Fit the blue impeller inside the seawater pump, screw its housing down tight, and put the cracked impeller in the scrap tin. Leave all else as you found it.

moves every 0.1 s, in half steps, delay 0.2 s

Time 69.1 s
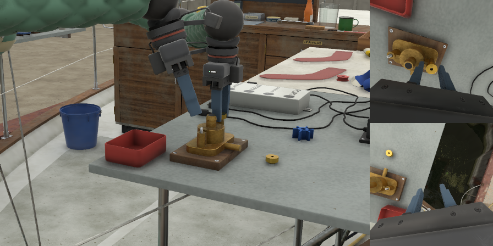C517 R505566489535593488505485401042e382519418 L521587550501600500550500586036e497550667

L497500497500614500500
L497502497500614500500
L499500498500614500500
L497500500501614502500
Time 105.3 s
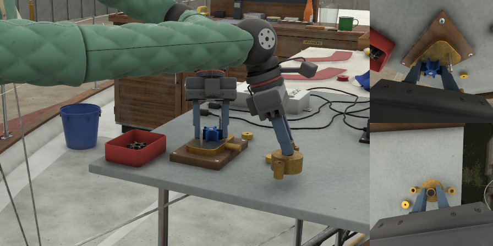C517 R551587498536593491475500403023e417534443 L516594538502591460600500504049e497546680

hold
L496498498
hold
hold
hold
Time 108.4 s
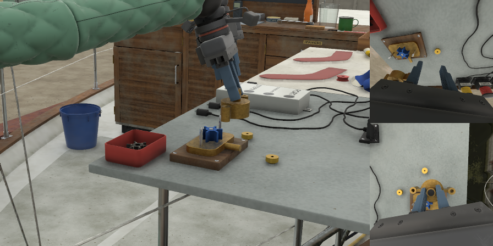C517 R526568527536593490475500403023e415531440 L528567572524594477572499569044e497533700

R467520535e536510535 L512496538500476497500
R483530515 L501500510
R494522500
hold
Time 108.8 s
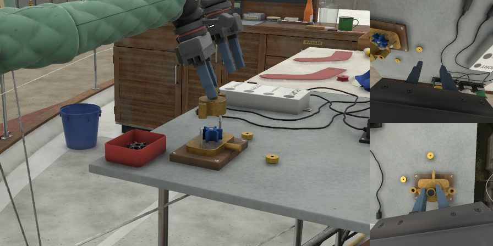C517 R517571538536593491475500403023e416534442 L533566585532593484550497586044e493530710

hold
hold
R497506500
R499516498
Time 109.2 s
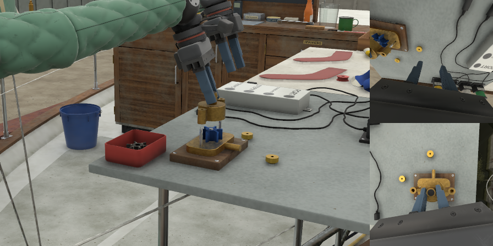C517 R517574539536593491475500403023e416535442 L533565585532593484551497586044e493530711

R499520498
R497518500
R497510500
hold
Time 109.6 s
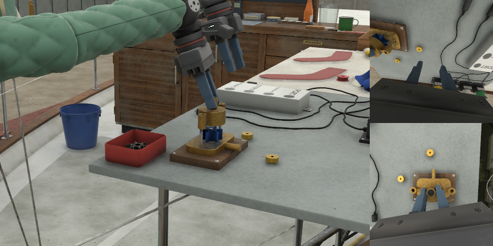C517 R517577539536593491475500403023e415536443 L533566585532593484551497586044e493530711

hold
R496498498
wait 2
R499512498
R499526498
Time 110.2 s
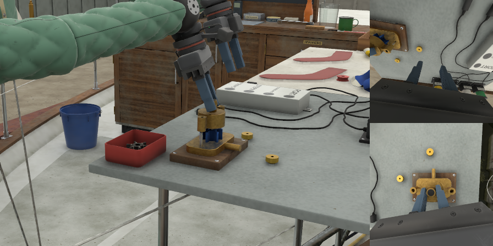C517 R517578539536593491475500403023e415537443 L533566585532593484551497586044e493530711

R496532498
R496528498
R496524498
R497518500
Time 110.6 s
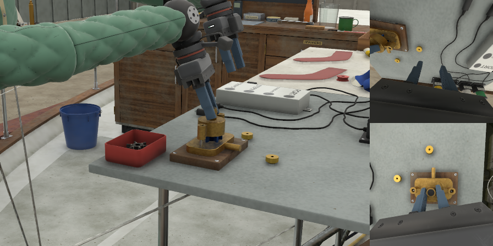C517 R517583539536593491475500403023e414539443 L533566585532593484551497586044e493530711

hold
hold
hold
R497502497500500500521
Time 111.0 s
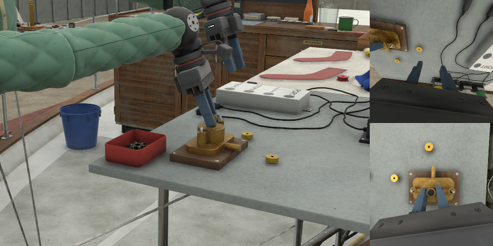C517 R517586539536593491475500403023e414541444 L533566585532593484551497586044e493530711

hold
hold
hold
R499502498
hold
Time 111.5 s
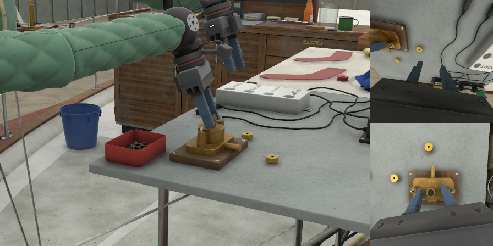C517 R517586539536593491475500403044e414541444 L533565585532593484551497586044e493530711

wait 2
R497478500 L501518483504498507500
R496452495500498500500 L506538468508498515500
R494432478496486501500 L513558451511500522500
R490428461487468503500 L518568444514500528500
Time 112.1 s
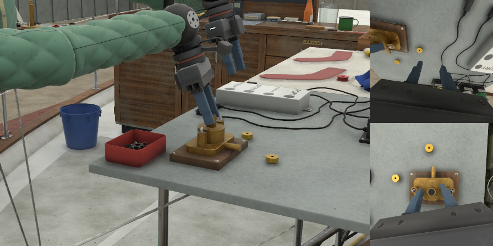C517 R517583539536593491475500403044e414540444 L533568582529595486550498586044e494531709

R484442434478444506500 L517572440515500529500
R477472414471426509500 L515566444514500525500
R475488402467418511500e478430460 L510554454510500520500
R475490402467414511500e475432463 L505538466508500515500
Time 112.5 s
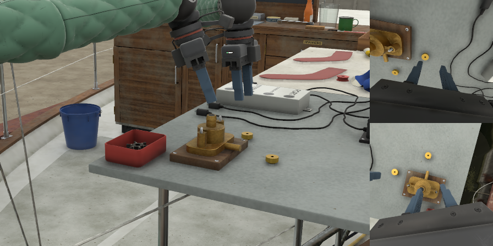C517 R515571529536593490505488401044e411530437 L537582571510599496551499586044e498536692

R475490399467412511500e470438465 L503522482504500507500
R477490401467412511500e469446471
R476492406467416511500e473448476 L499500498500500500500
R477492411468422509500
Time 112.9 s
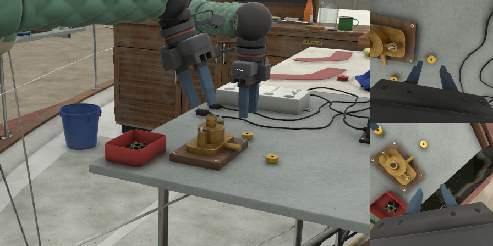C517 R510568508535593489562469428044e399516425 L539589566500600500551500586044e500539681

R482494425475436508500
R486496445483452507500 L499500498
R491498468490472504500
R495500488496490501500
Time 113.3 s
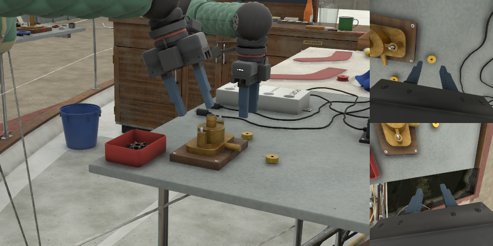C517 R506566491535593489590464475044e387507417 L539589565500600500551500586044e500539680

R499502498
hold
hold
hold
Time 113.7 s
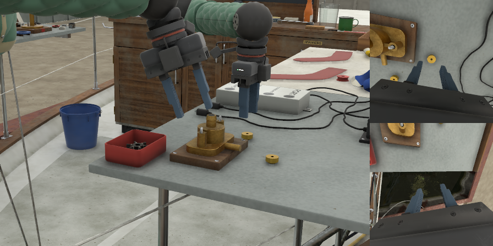C517 R505566489534593488592464484044e384505416 L539589566500600500551500586044e500539680

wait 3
L499520498
L497540500
L497552500
L499548498
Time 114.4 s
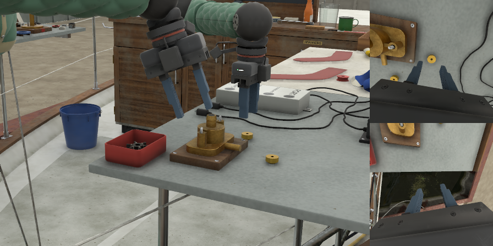C517 R505566489534593488592464484044e384505416 L539590565500600500551500586044e500540680

L499544498
L497538497
L497526500
L497510500
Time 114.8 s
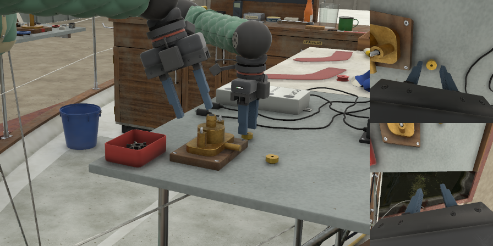C517 R505566489534593488592464484044e384505416 L539600566500600500551500586044e498544680

hold
L499500498500500500460
L499500498500500500460
L499500498500500500465
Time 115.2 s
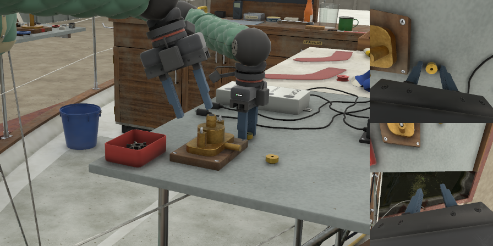C517 R505566489534593488592464484044e384505416 L539603566500600500551500586044e497545680

hold
hold
hold
L496474498500492500500
L496448498500478500500
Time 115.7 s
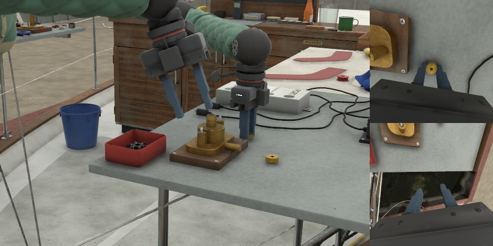C517 R505566489534593488592464484044e384505416 L539603566500600500551500586025e497545680

L499428498500450500500
L496422495500422500500
L489426491500406500500
L480440483500404500500
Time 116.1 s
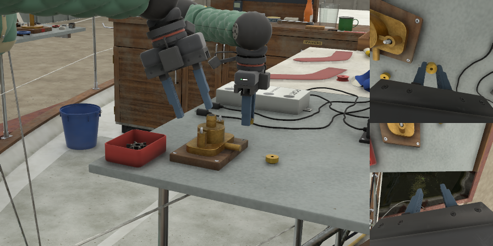C517 R505566489534593488592464484044e384505416 L539592566500600500527500596025e498543680

L468458472500402500500
L457472460501400502500
L446486451501402502500
L444496448502406499500
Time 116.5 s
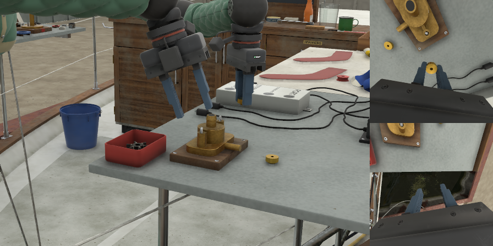C517 R505566489534593488592464484044e384505416 L534580562500600499458501591025e498544677

L449502454502420499500e495510497
L458506465500440500500e501494510
L476508479500460500500
L484516488500478500500
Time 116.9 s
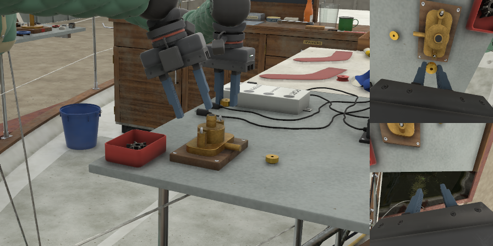C517 R505566489534593488592464484044e384505416 L524579552501600501413500549025e497550668

L492516494500490500500
L496518498
hold
L499504498
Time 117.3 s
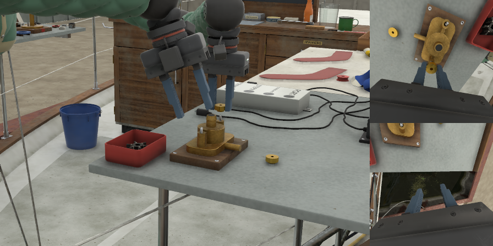C517 R505566489534593488592464484044e384505416 L521582550500600500407500536025e496551666

hold
hold
L497508497
L497516497
L496520498
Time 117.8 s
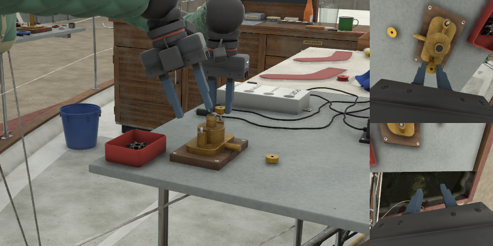C517 R505566489534593488592464484044e384505416 L521583550500600500407500536025e496552666

L497518500
hold
hold
L497504497500544500500
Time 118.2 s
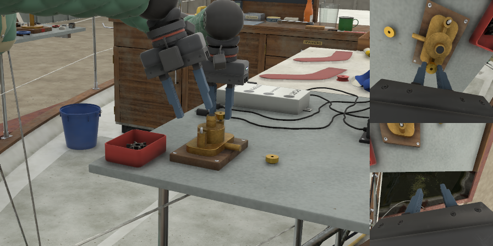C517 R505566489534593488592464484044e384505416 L521586550500600500407500536025e495553666

L497504497498590501500
L497504497498608501500
L497504497500610500500
L497504497500610500500
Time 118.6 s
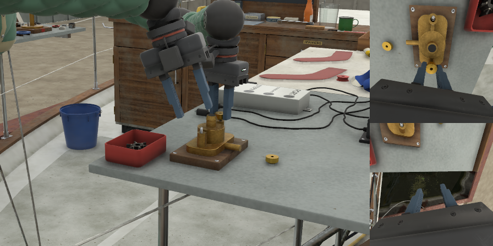C517 R505566489535593488592464484044e384505416 L521586550500600500428500570025e497550667

L497504497500612500500
L497504497500614500500
L497504497500610500500
L497504497500610500500
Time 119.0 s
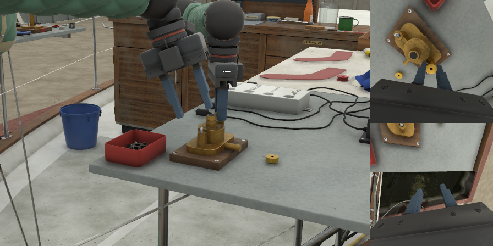C517 R505566489534593488592464484044e384505416 L521586550500600500500500600025e500542669

L497504497500610500500
L497504497500610500500
L497504497500612500500
L497504497500612500500
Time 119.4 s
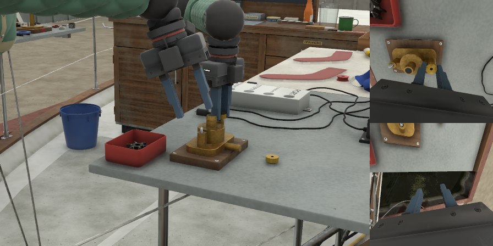C517 R505566489534593488592464484044e384505416 L521586550500600500571500571025e503535669

L497504497500610500500
L497506497500612500500
L497506497500610500500
L497506497500612500500
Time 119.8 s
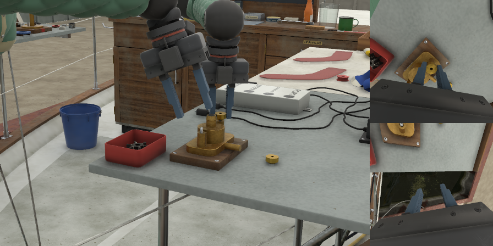C517 R505566489534593488592464484044e384505416 L521586550500600500600500498025e505529670

L497506497500610500500
L497506497500610500500
L497506497500612500500
L497506497500612500500
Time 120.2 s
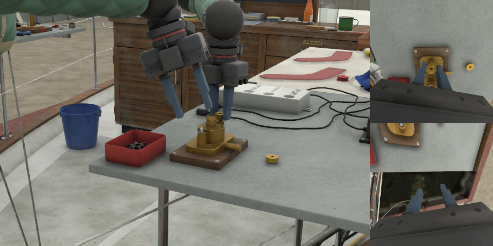C517 R505566489535593488592464484044e384505416 L521586550500600500569500428025e506524670

L497506497500610500500
L497506497500612500500
L497506497500612500500
L497506497500610500500
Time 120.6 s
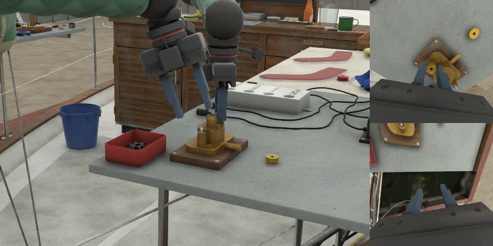C517 R505566489534593488592464484044e384505416 L521587550500600500496500400025e508520670

L497506497500610500500
L497506497500610500500
L497506497500602500511
L497506497500566500500
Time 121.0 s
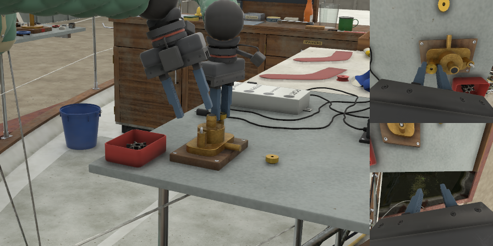C517 R505566489534593488592464484044e384505416 L521587550500600500426500433025e509515669

L497506497500526500500
hold
hold
hold
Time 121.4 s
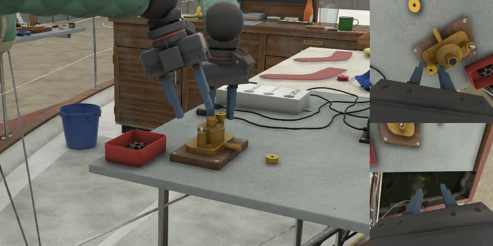C517 R505566489534593488592464484044e384505416 L521587550500600500406500467036e509514669

hold
L497500500500456500500
L499500498500410500500
L499502498500388500500
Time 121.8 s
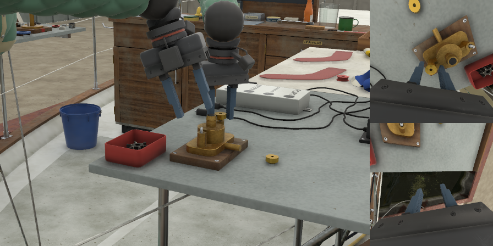C517 R505566489535593488592464484044e384505416 L521587550500600500407500464036e509513669

L497502497500388500500
L496502498500386500500
L499500498500388500500
L499500498500386500500e492516531
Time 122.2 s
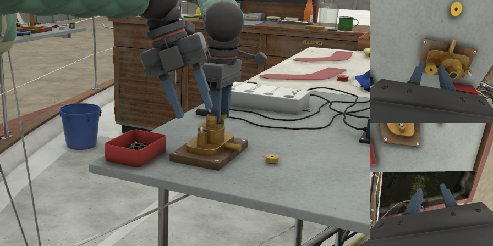C517 R505566489534593488592464484044e384505416 L521587550500600500460500408036e508517669

L497502500500384500500
L497500497500386500500
L497502500500386500500
L499500498500388500500
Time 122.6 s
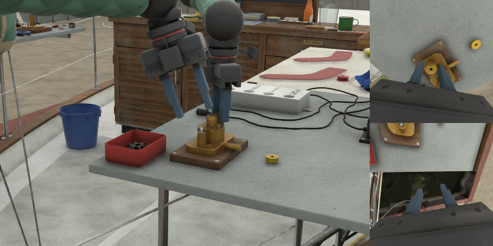C517 R505566489534593488592464484044e384505416 L521587550500600500540500409036e507521670

L499500498500388500500
L497502497500388500500
L496502498502388499500
L499500498502386499500
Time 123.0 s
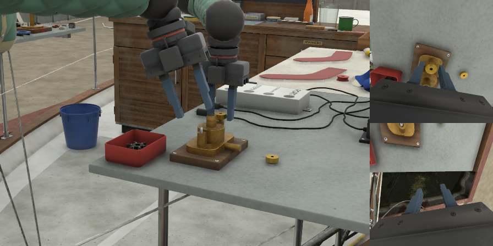C517 R505566489534593488592464484044e384505416 L521587550500600500594500467036e506526670

L497502500500388500500
L499502498500388500500
L499502498500386500500
L499500498500388500500
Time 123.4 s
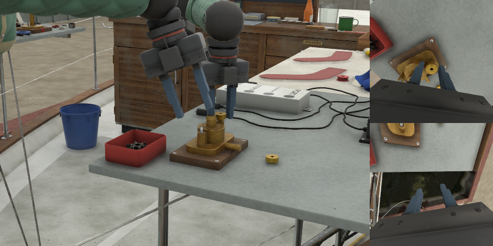C517 R505566489534593488592464484044e384505416 L521587550500600500588500547036e504532670

L497500500502386499500
L496500498502386499500
L497500497500388500500
L499502498500388500500
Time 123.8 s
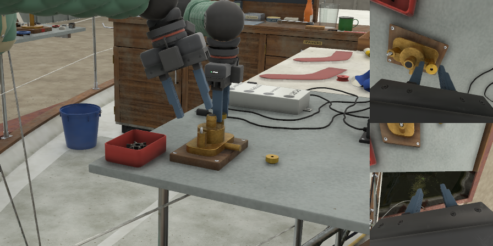C517 R505566489534593488592464484044e384505416 L521587550500600500526500597036e502539669

L497502500500394500500
L499502498502432499500
L499502498502474499500
hold
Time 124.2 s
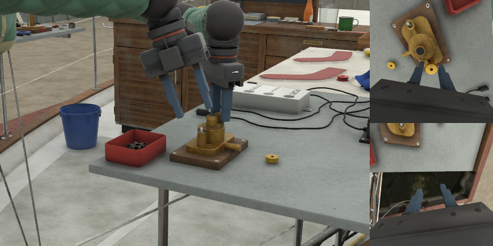C517 R505566489534593488592464484044e384505416 L521587550500600500452500588036e499546668

L496500498500500500483
hold
L499500498
hold
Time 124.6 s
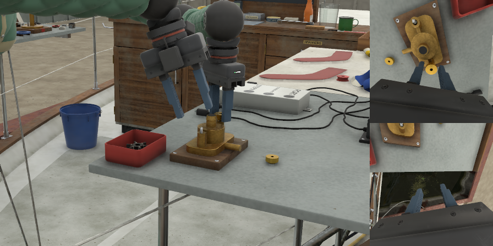C517 R505566489534593488592464484044e384505416 L521587550500600500448500585028e498547668

L499502498500508500500
L499502498500548500500
L499502498500590500490
L499502498500610500500
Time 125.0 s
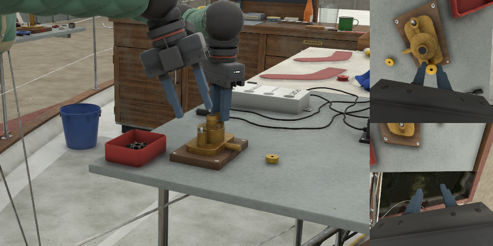C517 R505566489535593488592464484044e384505416 L521587550500600500453500588026e498547668

L499502498500614500500
L500502497500614500500
L500502497500614500500
L499502496500614500500
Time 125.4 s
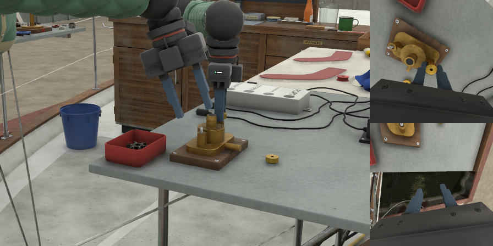C517 R505566489534593488592464484044e384505416 L521587550500600500529500596025e501540669

L499502496500616500500
L499502496500616500500
L499502496500616500500
L499502496498618501500
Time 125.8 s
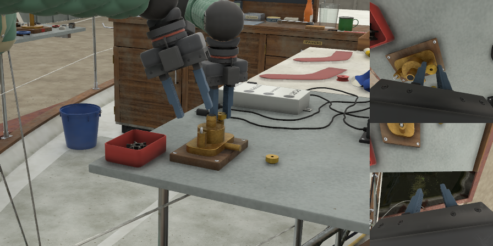C517 R505566489534593488592464484044e384505416 L521587550500600501590500543025e504533669

L499502496498618501500
L496502495498616501500
L496502495500616500500
L496502495500618500500
